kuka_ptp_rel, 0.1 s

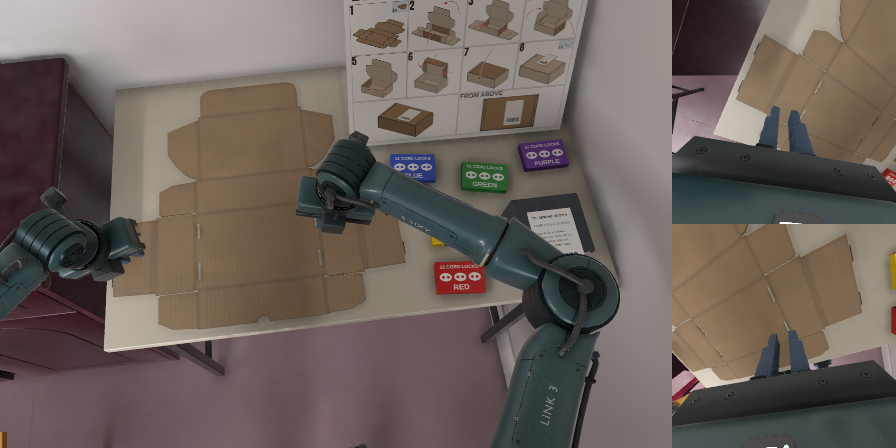R joints 92 45 -93 88 -89 80 -115, 542 -223 902, 11 10 -99, -38 -91 -14, 14. L joints 97 26 -103 78 93 -67 58, 585 97 898, 23 -15 -96, 9 -98 17, 14. Torso joints 328. Base. Camera 210 -143 1709, 37 -10 -92, -30 -96 -1

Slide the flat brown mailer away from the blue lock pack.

R: PTP_REL {A1 -1.12, A2 -0.27, A3 -0.03, A4 -2.70, A5 -0.35, A6 -1.84, A7 -0.88}
R: GRIP(0.3)
L: PTP_REL {A1 -1.46, A2 -3.00, A3 -0.12, A4 -4.74, A5 0.03, A6 1.74, A7 -0.93}
L: GRIP(0.4)
SET_torso({t1 -1.5})
